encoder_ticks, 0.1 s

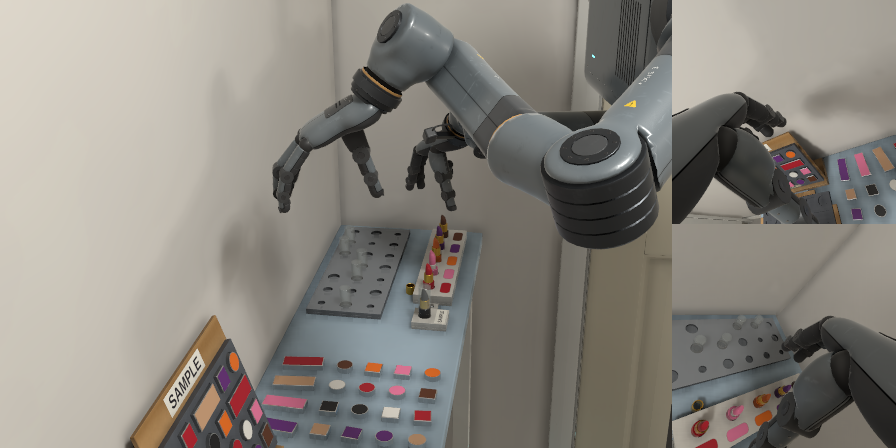R joints -36 6 -14 130 -35 -82 72, 316 -343 172, 0 0 -100, 40 -91 0, 96, tips 17 -13 122, 29 106 124, 6 104 125, -13 40 67. L joints 49 54 -58 131 34 -90 79, 514 75 363, 0 0 -100, -100 0 0, 96, tips 17 13 122, 29 -106 123, 6 -107 125, -18 -107 121. Torso joints 913. Base. Camera 552 1168 821, -4 -91 -42, -100 6 -4
1639,2113,1888,3522,1645,1113,2867,96,17,-13,122,29,106,124,6,104,125,-13,40,67,2603,2663,1390,3542,2432,1026,2947,96,17,13,122,29,-106,123,6,-107,125,-18,-107,121,913,0,0,2048

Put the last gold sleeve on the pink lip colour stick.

1640,2113,1888,3522,1645,1113,2867,96,17,-11,122,29,104,124,6,105,124,-13,40,67,2603,2663,1390,3542,2433,1026,2947,96,17,13,122,29,-106,123,6,-107,125,-18,-107,121,913,0,0,2048
